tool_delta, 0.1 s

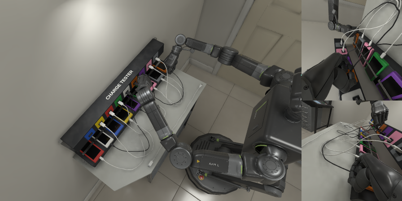R 132 996 757, 2 98 -18, -64 -12 -76, 0, tips 18 40 106, 19 53 109, 7 45 63, -10 43 56, -22 42 51. L -78 865 564, -59 71 39, -56 0 -83, 0, tips 18 -36 106, 18 -57 108, 7 -44 74, -10 -40 66, -22 -39 60. Base. Camera 1049, -1 88 48, 100 1 0

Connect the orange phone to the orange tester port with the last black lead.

R499500500500500500500t504525479i506475478m500500500r499501500l500500501 L497500503t501492495i502510494m500500497r500500498l500500498 B500500500
